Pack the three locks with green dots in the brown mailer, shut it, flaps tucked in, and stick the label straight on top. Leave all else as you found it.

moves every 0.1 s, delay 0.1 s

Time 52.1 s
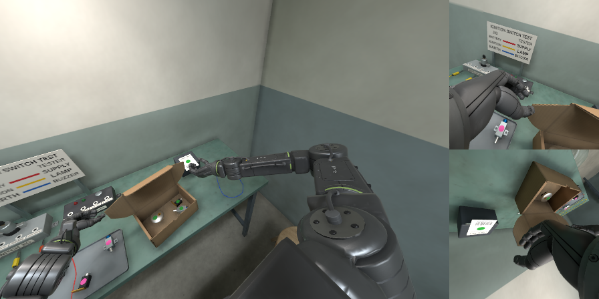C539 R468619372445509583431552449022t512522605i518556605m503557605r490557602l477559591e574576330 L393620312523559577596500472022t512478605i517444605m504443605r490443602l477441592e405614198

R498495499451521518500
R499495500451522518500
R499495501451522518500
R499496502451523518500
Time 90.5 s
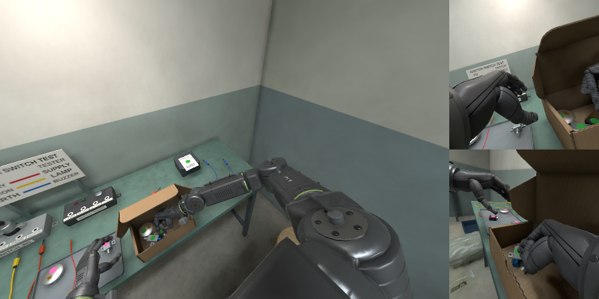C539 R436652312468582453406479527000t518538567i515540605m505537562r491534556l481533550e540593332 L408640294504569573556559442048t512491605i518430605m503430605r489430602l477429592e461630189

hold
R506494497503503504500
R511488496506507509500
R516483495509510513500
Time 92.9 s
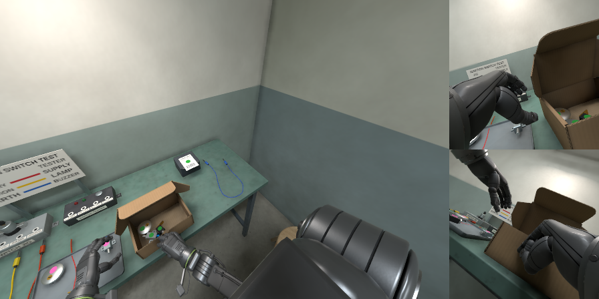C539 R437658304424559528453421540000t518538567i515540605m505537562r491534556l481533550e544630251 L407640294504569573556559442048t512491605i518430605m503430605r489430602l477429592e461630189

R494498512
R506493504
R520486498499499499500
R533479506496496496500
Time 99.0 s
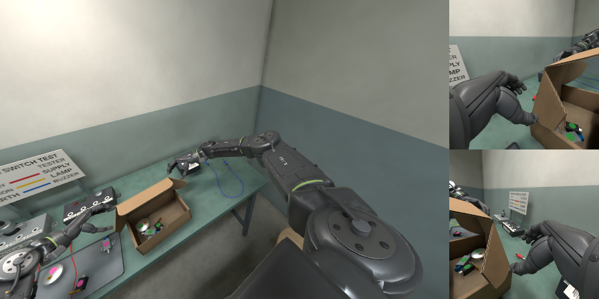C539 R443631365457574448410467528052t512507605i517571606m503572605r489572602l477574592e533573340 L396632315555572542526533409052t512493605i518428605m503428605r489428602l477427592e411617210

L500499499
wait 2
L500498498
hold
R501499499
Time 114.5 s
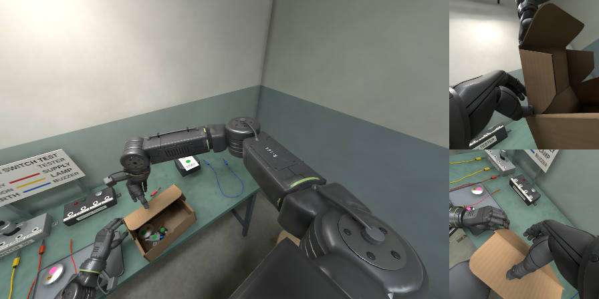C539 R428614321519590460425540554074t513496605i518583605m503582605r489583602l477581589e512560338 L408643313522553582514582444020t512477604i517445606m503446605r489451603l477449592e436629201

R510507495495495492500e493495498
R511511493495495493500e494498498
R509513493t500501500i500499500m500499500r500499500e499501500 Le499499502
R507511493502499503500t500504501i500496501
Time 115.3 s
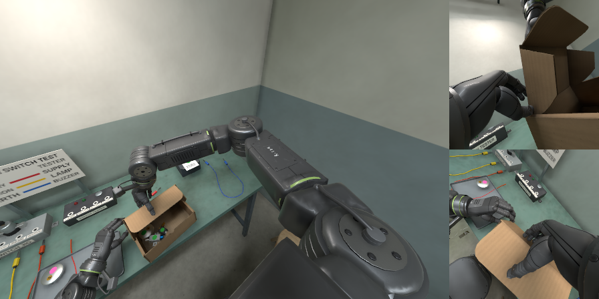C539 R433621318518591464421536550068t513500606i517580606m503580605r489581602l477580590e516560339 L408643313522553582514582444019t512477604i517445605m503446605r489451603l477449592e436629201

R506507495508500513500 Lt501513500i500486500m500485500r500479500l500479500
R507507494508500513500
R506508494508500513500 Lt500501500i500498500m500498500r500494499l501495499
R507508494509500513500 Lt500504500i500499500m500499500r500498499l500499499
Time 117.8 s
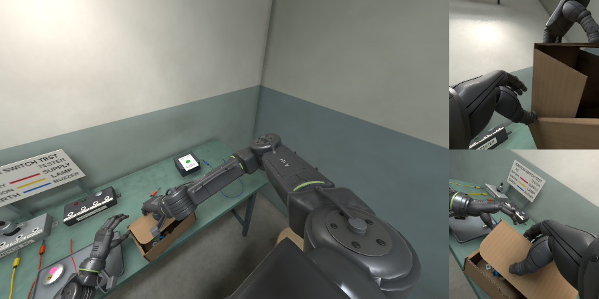C539 R437630314471595494418478553057t513506605i518575606m503576605r490572602l477574592e534577339 L408642314522552582514582444046t512489605i517431606m503431605r489430602l477429592e435629201

R503508497508500512500i500497500m500498500r500498500l500498500e512519494
R502508498507500512500t500504500i500496500m500498500 Lt499516498
R502508498507500512500t500504500m500498500r500498500l500498500
R502509500508501513500t501505500i500496500m500498500r500498500l500498500 Lt499514498
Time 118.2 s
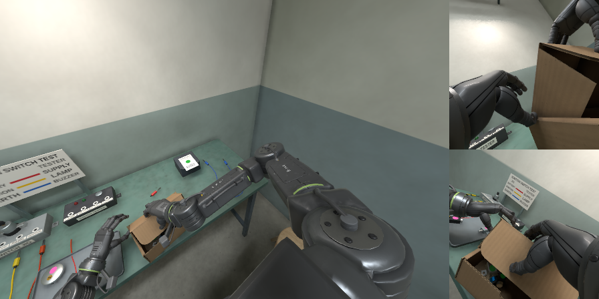C539 R437632313458591502422462550053t512507605i518573606m503574605r490571602l477572592e538584337 L408642314522553582514582444047t513491604i517431606m503431605r489430602l477429592e435629201

R501509501509501514500m500498500r500498500 Lt500513498
R501508501509500514500t501505500i500496500m500498500r500498500l500499500 Lt500512498
R500506500508500512500t500505500i499496500m500497500r500497500l500498500
R500504500t500505499i499495499m500497499r500496500l500497500 Lt500511499
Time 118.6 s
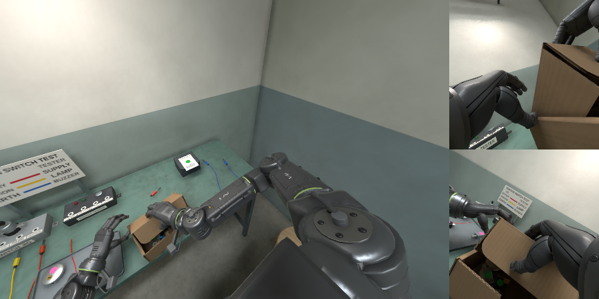C539 R437634314444582511430446546048t513510605i518570606m503571605r490568602l477569592e542591334 L408642314522553582514582444048t513491602i517431606m503431605r489430602l477429592e435629201

Rt500505499m500497499l500497500
R499502500501500501500t500506499i500494499m500497499r500499500l500497500
R500501500m500497500l500497500
Rt501507499r500499500 Lt499510499
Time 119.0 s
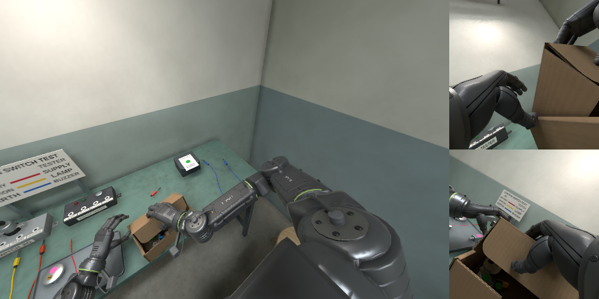C539 R437635314442580513431443544044t513511604i517568605m503568604r490567602l477565592e543593333 L408642314522553582514582444048t513492602i517431606m503431605r489430602l477429592e435629201

R500501500500500501500t501505500i500496500
R501504499502500504500t500502500i500498500m500499500r500499500l500501500
R503507497504500507500t500499500i499500500m500500499r500501500e503509494
R505510496506500509500i499500500r500501500
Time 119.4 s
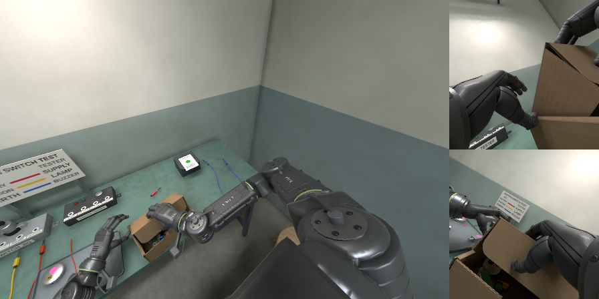C539 R437636314439578515433439543045t513511604i517569605m503568605r490567602l477565592e544594332 L408643314522553582514582444048t513492602i517431606m503431605r489430602l477429592e435629201

R505512496506500509500i500499500 Lt499510500
R505513495505500508500i500499500
R505514495504500506500t499501500r500499500
R505513495502500502500i500499500m500500501
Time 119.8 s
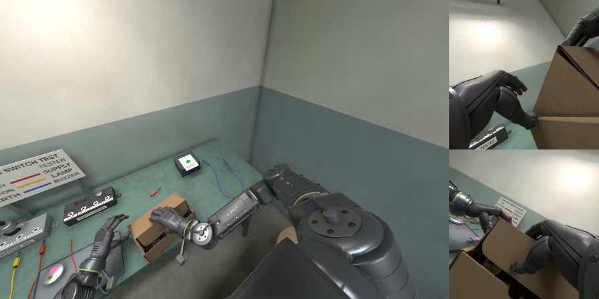C539 R439639312432570519440431539047t513510604i517569605m503569604r490568602l477565592e545599328 L408643314522553582514582444048t513492602i517431606m503431605r489430602l477429592e435629201

R505511495499500498500t499502500 Lt498510499
Rt499503500m500499501
R502504498i501499500m500500501r500499500l500504500
Rt500510500i500496500m500498500l500501500
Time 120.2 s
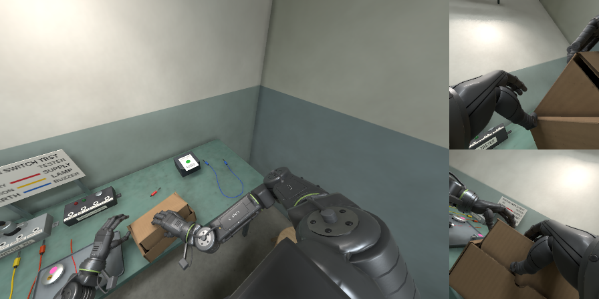C539 R440642311433572519438432540049t513509604i517570605m503570605r490569602l477566592e546600328 L408643314522553582514582444048t513492602i517431606m503431605r489430602l477429592e435629201

hold
Ri500495500m500497499l500498500
Ri500494500m500496499l500498500
Ri500495500m500497500r500499500
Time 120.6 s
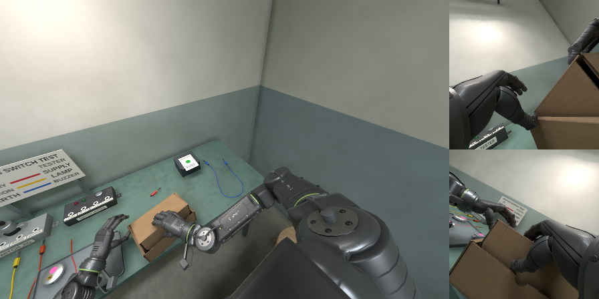C539 R440643311433572519438432540044t513513605i517569605m503569605r490569602l477566592e546600328 L408643314522553582514582444048t513492602i517431606m503431605r489430602l477429592e435629201

hold
R501500500498499497500t500503500i500498500m500499500
R503500501495497492500t500499500i500501500m500501500r500501500l500501500
R505499501493496488500l500502500
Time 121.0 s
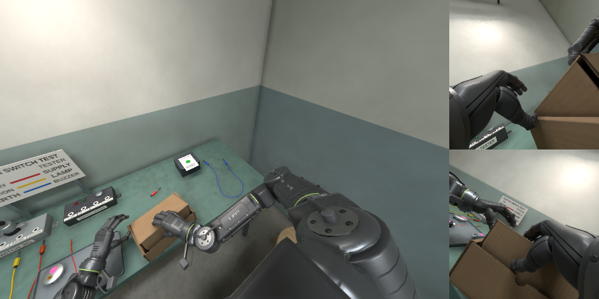C539 R441643311435574516436435540046t514511605i518569605m503570605r490569602l477565592e546599328 L408643314522553582514582444048t513492602i517431606m503431605r489430602l477429592e435629202

R506499501492495486500l500501500
R509503498493495488500t499500500i500501500m500500499r500501500l500502500
R513508493e504492504
R514514489t500492500i500506500m500506500r500506500l500508500
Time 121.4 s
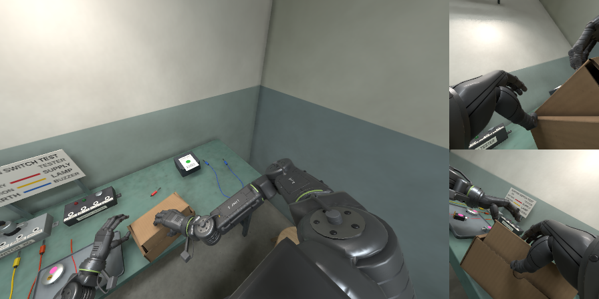C539 R444644310446584506425448541049t513511605i518572605m503572605r490571602l477567592e548593332 L408643313522553582514582444049t513492601i517431606m503431605r489430602l477429592e435629201

R513519489t500491500i500507500m500508501r500508500l500510499
R509521491i500507500m500507501r500507500
R505521494t499497500i500503500m500503500r500504500l500504499
R502518496i500499500r500501500
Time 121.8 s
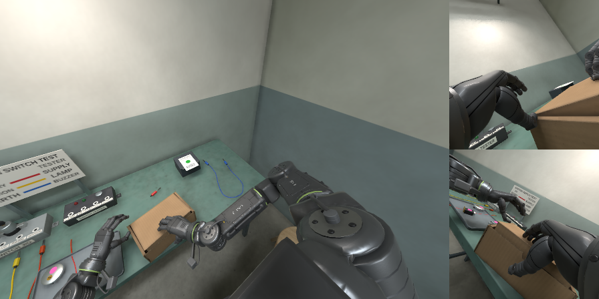C539 R447651307446584506425448541066t513502605i518580605m503582605r489581602l476578591e549597329 L408643313522553582514582444049t513492601i517431606m503431605r489430602l477429592e435629201

R501514498i500497500r500499500
R501508499i500497500m500497500r500498500
Rm500496500r500497500l501500500
Rm500495500r500496500
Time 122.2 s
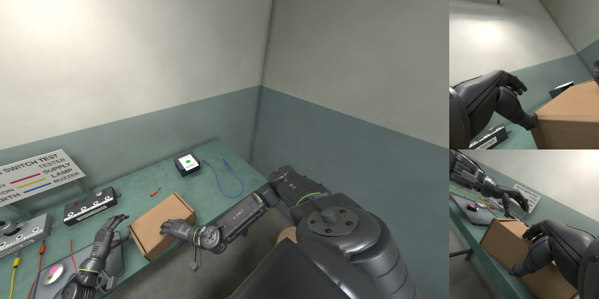C539 R448654307446584506425448541066t512502605i518578605m503583605r489582602l477579590e549599328 L408643314522553582514582444049t513492601i517431606m503431605r489430602l477429592e435629201

Rm500494500r500495500
Rm500493500r501494500
Rm500492500
R495497498i500498500m500492500r500493501 L500499499
R487491497m500491500e486497505 L499495497
R477489497i500499500m500492501r500494501e477498505 L498490496t498509500
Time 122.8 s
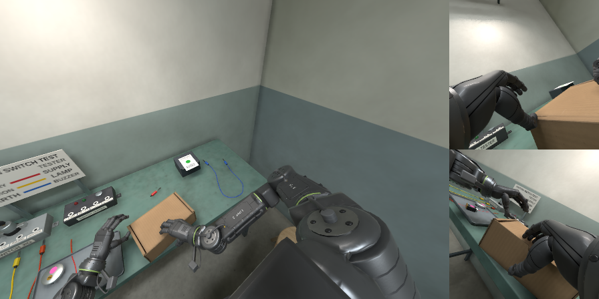C539 R446653307446584506425448541062t512502605i518576605m503577605r489576602l477579590e548599328 L407642313522553582514582444051t512495601i517431606m503431605r489430602l477429592e434629201

R470491499i500501500m500497501r500498500e473499504 L497488495t498508500
R472494503m500501500r500502500e476500502 L497489495t500497502
R479497508m500502500e482499502 L499493497t501492503
R485498512m500502500e488497502 Lt502491502
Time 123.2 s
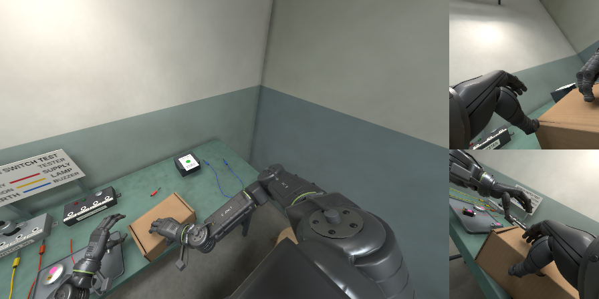C539 R437651308446584506425449541062t512502605i518577605m503575605r490576602l477579590e540598329 L407639312522553582514582444054t511497603i517431606m503431605r489430602l477429592e433629199

R488499514r500501500e491496502 Lt501494501
R488499514e491497502
R489500513t500501499e492497502
R491499509
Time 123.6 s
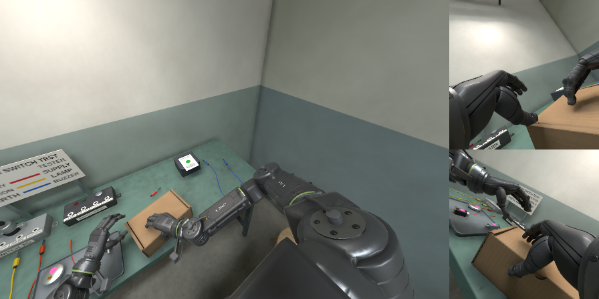C539 R432651313446584506425449541062t513502605i518577605m503576605r489577602l477579590e537597330 L407638312522553582514582444048t512492604i517431606m503431605r489430602l477429592e433629198

hold
R499499501
hold
hold
R506491499t500503501i500496500m500497500r500497500l500497501
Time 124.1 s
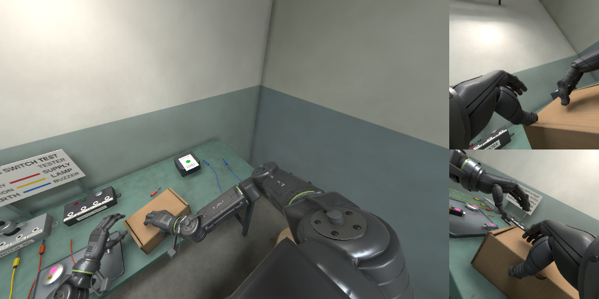C539 R431650314446584506425449541062t513502604i518577605m503576605r489577602l477579590e536597330 L407638312522553582514582444048t512492604i517431606m503431605r489430602l477429592e433629199

R512481500i500492500m500492500r500493500l500493501
R519469506501500501500t500502500i500488500m500488500r500489500l500489501
R524463516502501501500t500499500i500488500m500488500r500488500l500488500e528474513
R529467528506502504500t500499500i500488500m500488500r500488500l500488500e535477509
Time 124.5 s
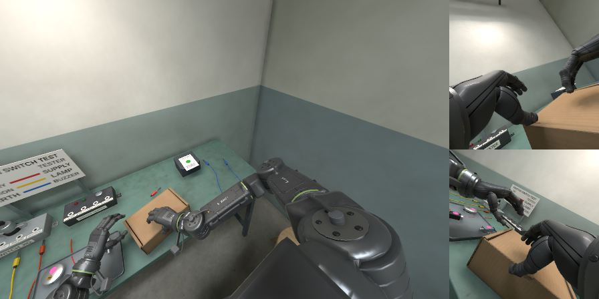C539 R437642316445584507425448541048t513504604i518565605m503565605r490566602l477566592e543591333 L407639312522553582514582444048t512492604i517431606m503431605r489430602l477429592e433629199

R533478537511503507500t500507500i500499500m500500499r500495500l500496500e540483503
R534489543514504509500t500502500i500499500m500498500l500499500
R534496547516505510500t500506500i500497500m500497500r500497500l500498500
R532501550516507510500t500509500
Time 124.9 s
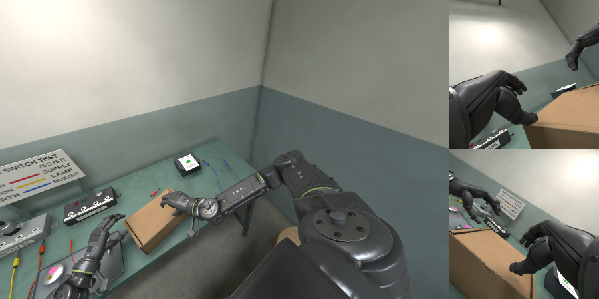C539 R447635331439576521432436536040t513507605i518560605m503560605r490560602l477561592e556587333 L407638312522553582514582444048t512492604i517431606m503431605r489430602l477429592e433629198

R529504551515509510500t500513500e522503491
R526507552513510510500t500504500i500498500m500498500e512504494
R522509553512511509500t501510498i500494499m500497499e504505496
R518511553511512509500t500504500i500500499m500499500
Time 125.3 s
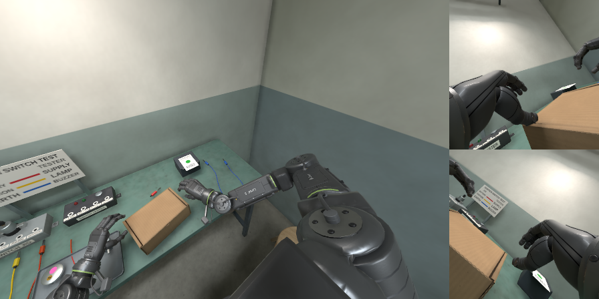C539 R457637351434563540445423531025t513518604i518555605m503556605r490557602l477559592e563588330 L407638312522553582514582444048t512492604i517431606m503431605r489430602l477429592e433629199

R514513553510513508500t500507499i500498500m500499500
R510516552508514508500t500512497i500496499m500498499
R507518552506515507500t499500500i500502500m500501500
R502521551504516507500
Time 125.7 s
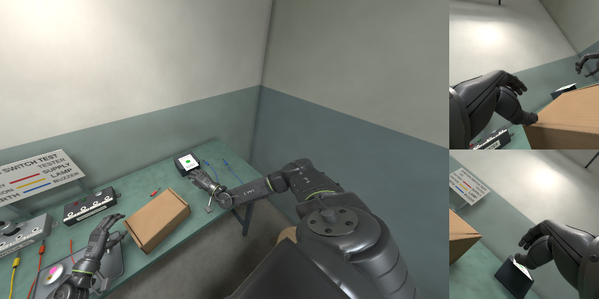C539 R461642370436552556457415530013t513528603i518552604m503554604r490557602l477559592e558594329 L407638312522553582514582444048t512492604i517431606m503431605r489430602l477429592e433629198

R497523549502517506500i500504501
R494522541500516505500t500497501
R493518532499513504500
R495511518499509502500
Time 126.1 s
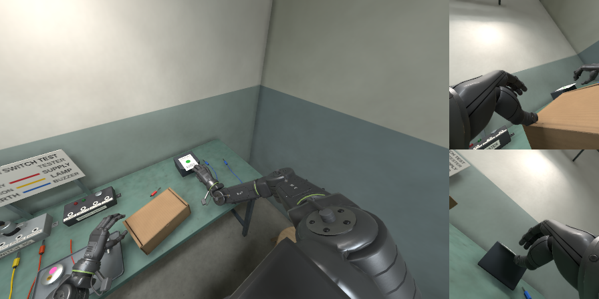C539 R460650386443547568469412535022t512522604i518556605m503556605r490557602l477559592e545601326 L407639312522553582514582444048t512492604i517431606m503431605r489430602l477429592e433629198

R497505508
hold
hold
hold
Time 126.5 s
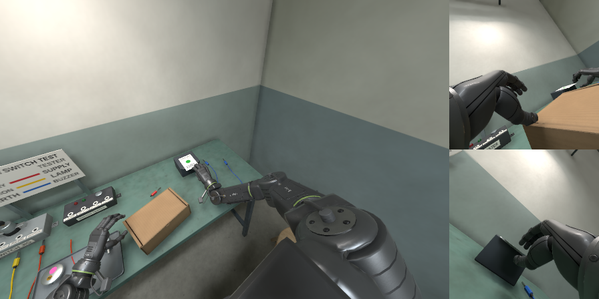C539 R459651388446547570471412537022t512522605i518556605m503556605r490557602l477559592e542603325 L407638312522553582514582444048t512492604i517431606m503431605r489430602l477429592e433629198

hold
hold
R500498498
R499498498
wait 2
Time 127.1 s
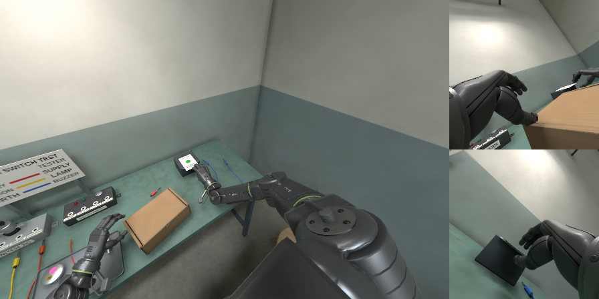C539 R459651388446547570471412537022t512522605i518556605m503556605r490557602l477559592e542603325 L407638312522553582514582444048t512492604i517431606m503431605r489430602l477429592e433629198

hold
R495499507
R490499515t500503500i500497500m500498500r500497500l500497500
R485499520t500506500i500495500m500496500r500494500l500495500
R485499520i500495500m500495500l500495500
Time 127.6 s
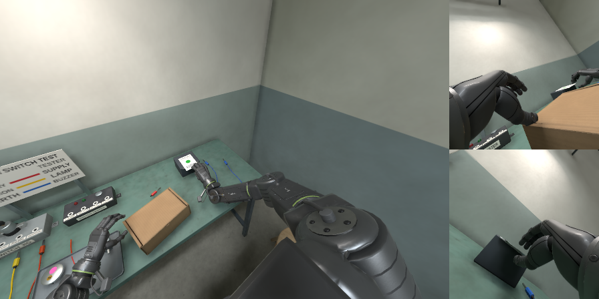C539 R457651392446547570471412537019t512523605i518555605m503555605r490555602l477557592e536603325 L407638312522553582514582444048t512492604i517431606m503431605r489430602l477429592e433629198

R489499514t500505500i500495500m500495500r500494500l500495500
Rt500505500i500495500m500495500r500494500l500495500
R499499500500500500500t500505500i500495500m500495500r500494500l500495500
R501498499t500505500i500494500m500495500r500494500l500495500
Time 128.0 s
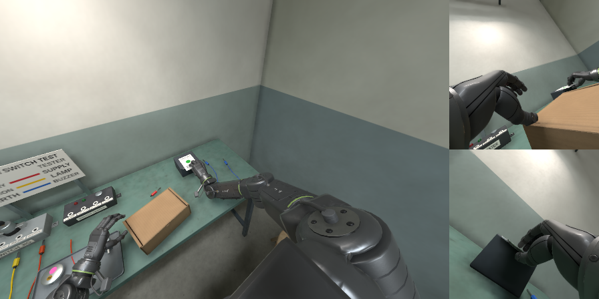C539 R453651396446547570471412537006t512530605i518548606m503549605r489547603l477551592e531603325 L407639312522553582514582444048t512492604i517431606m503431605r489430602l477429592e433629198

Rt500505500i500494500m500495500l500494500
Ri500498500m500499500r500499499l500495500
Rt501508497i499495498m500499499r500497499l500495500
Rt502515494i499492496m500497498
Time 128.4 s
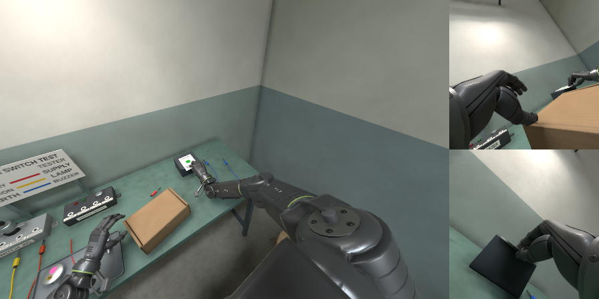C539 R453651396446547570471412537001t512532606i518545606m503546606r489544603l476544592e531603325 L407638312522553582514582444048t512492604i517431606m503431605r489430602l477429592e433629199

Rt502519491i499491495m500495497r501497499
R501500499t502517492r501496498
R503494496t502515494i500490495
R505486492e520490509
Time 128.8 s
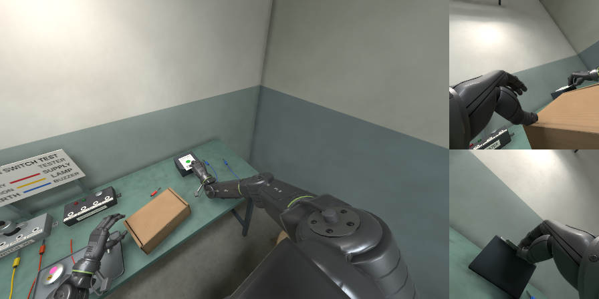C539 R453650397446547570471412537000t513535604i517545605m503546605r489544603l476542592e532603325 L407639312522553582514582444048t512492604i517431606m503431605r489430602l477429592e433629199

R508471488
R510457484t501514494i498490496m501496498
R507449481500499500500
R501451477500498500500
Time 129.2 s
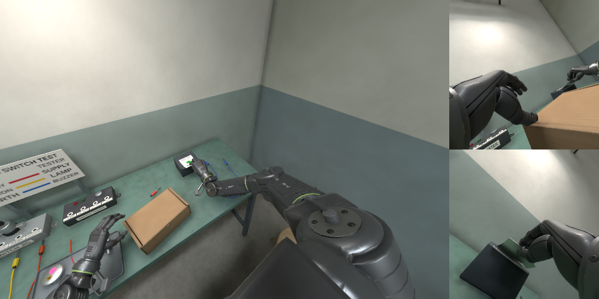C539 R456640393446547570471412537000t513536603i517544605m503545604r490540601l476542592e545596330 L407638312522553582514582444048t512492604i517431606m503431605r489430602l477429592e433628198

R490465465500496500500
R482479452500494501500e508496501
R476490442500493501500e500503498
R475494438501492501500e495506497
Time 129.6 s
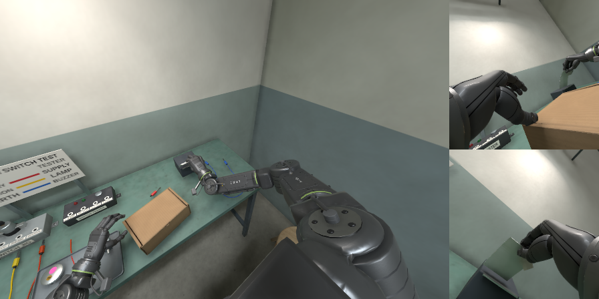C539 R452629380443548567469412536000t512536603i517544605m504545604r490540601l476542592e550594330 L407638312522553582514582444048t512492604i517431606m503431605r489430602l477429592e433628198

R474496437501492500500
R474495437500492500500
R475495438500492500500
R475495438500492500500e484512493
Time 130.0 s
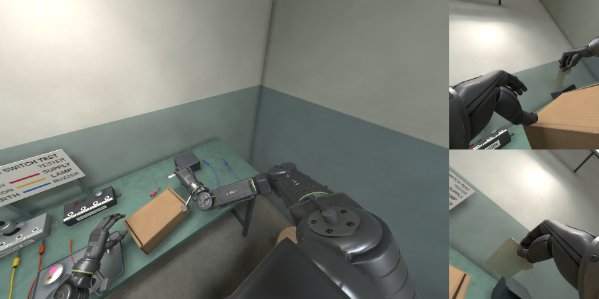C539 R443628358437547562466412533000t512536603i517544605m504545604r490540601l476542592e547598329 L407638312522553582514582444048t512492604i517431606m503431605r489430602l477429592e433629198

R475496439500492501500e480513493
R475495440500492501500e478513492
R478496447500493500500e480513492
R483496457500495500500e483510492
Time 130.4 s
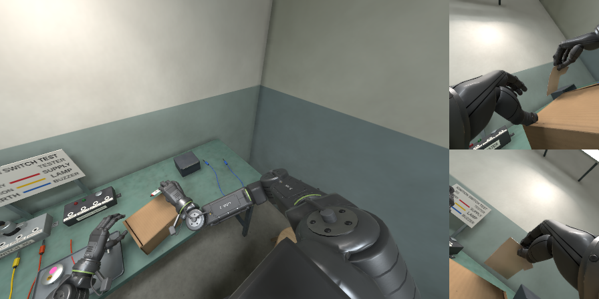C539 R434626337432547556464412530000t512536603i517544605m504545604r490540601l476542592e540603326 L407638312522553582514582444048t512492604i517431606m503431605r489430602l477429592e433629198

R490498474500497500500
hold
hold
hold
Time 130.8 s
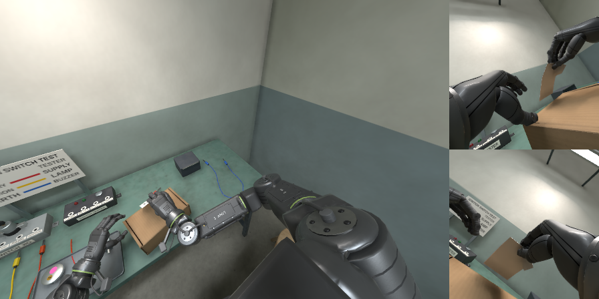C539 R430626328430547553463412529000t512536603i517544605m504545604r490540601l476542592e538604325 L407639312522553582514582444048t512492604i517431606m503431605r489430602l477429592e433629199

hold
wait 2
Ri500489495
R501500500
hold
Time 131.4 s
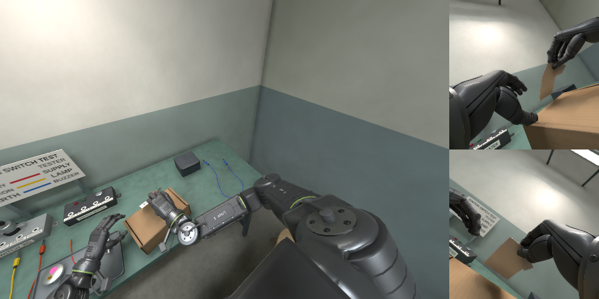C539 R430626328430547553463412529000t512536603i517544605m504545604r490540601l476542592e538604325 L407639312522553582514582444048t512492604i517431606m503431605r489430602l477429592e433629199

hold
R501499499
hold
R502503498
R504509497
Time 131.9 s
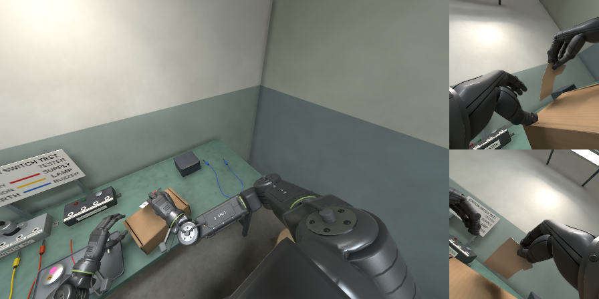C539 R430626328430547553463412529000t512536603i517544605m504545604r490540601l476542592e538604324 L407639312522553582514582444048t512492604i517431606m503431605r489430602l477429592e433629199

R505515495 L501495500
R505517495 L501487502498501498500
R506518494 L502485507494504496500
R508519493 L502491514490506493500
